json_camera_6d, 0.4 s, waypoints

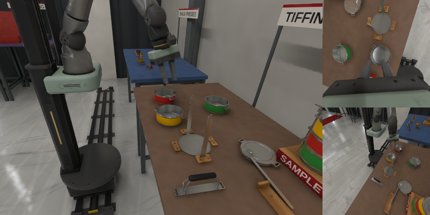R 35 -114 677, 25 88 40, -84 40 -36, 30. Base. Camera 428, 4 -87 -48
{"arm": {"position": [0.035, -0.114, 0.677], "rotation": [0.478, 0.248, -0.843, -0.843, 0.398, -0.362], "gripper": 0.030}, "base": [0.000, 0.000, 0.000]}

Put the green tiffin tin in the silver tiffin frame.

{"arm": {"position": [0.155, -0.096, 0.742], "rotation": [0.780, -0.002, -0.626, -0.547, 0.485, -0.683], "gripper": 0.030}, "base": [0.000, 0.000, 0.000]}
